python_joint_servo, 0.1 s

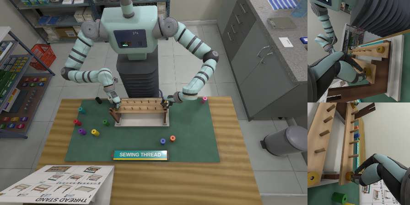R joints 47 45 -51 127 55 -97 52, 447 -104 148, 34 -27 -90, 70 72 5, 3, tips 13 28 105, 13 51 106, 5 37 62. L joints 42 62 -38 99 135 -82 -74, 449 203 147, 34 -26 -91, 51 86 -6, 2, tips 13 -28 105, 13 -50 105, 6 -36 62. Torso joints 329. Base. Camera 830 178 913, -48 -5 -88, -1 100 -5
right.servo_j([0.812, 0.780, -0.893, 2.208, 0.953, -1.688, 0.914])
right.gripper.move(0.003)
right.move_thumb(0.013, 0.028, 0.105)
right.move_index(0.013, 0.051, 0.106)
right.move_middle(0.005, 0.037, 0.062)
left.servo_j([0.731, 1.086, -0.666, 1.730, 2.357, -1.424, -1.295])
left.gripper.move(0.002)
left.move_thumb(0.013, -0.028, 0.105)
left.move_index(0.013, -0.050, 0.105)
left.move_middle(0.006, -0.036, 0.062)
torso.move(0.329)
base.move(0.000, 0.000, 0.000)

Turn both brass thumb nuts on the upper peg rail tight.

right.servo_j([0.813, 0.911, -0.884, 2.192, 1.040, -1.329, 0.495])
right.gripper.move(0.018)
right.move_thumb(0.013, 0.018, 0.105)
right.move_index(0.012, 0.060, 0.106)
right.move_middle(0.005, 0.036, 0.061)
left.servo_j([0.656, 1.165, -0.659, 1.918, 2.032, -1.104, -0.981])
left.gripper.move(0.017)
left.move_thumb(0.013, -0.018, 0.105)
left.move_index(0.013, -0.060, 0.105)
